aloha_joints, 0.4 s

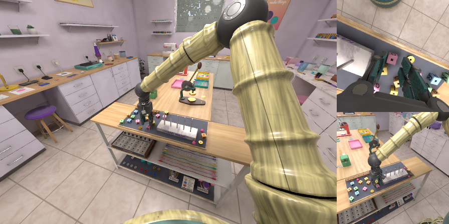R joints 133 9 36 100 -42 -51 75, 732 1 79, 0 0 -100, 41 91 0, 40. Torso joints 494. Base. Head -12 36. Camera 135 -19 578, 79 -17 -59, -21 -98 0
[2.320, 0.164, 0.632, 1.741, -0.739, -0.891, 1.310, 0.36, 0.494, 0.000, 0.000, 0.000, -0.209, 0.627]

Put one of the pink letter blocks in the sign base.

[2.285, 0.155, 0.616, 1.749, -0.767, -0.847, 1.329, 0.36, 0.494, 0.000, 0.000, 0.000, -0.209, 0.627]
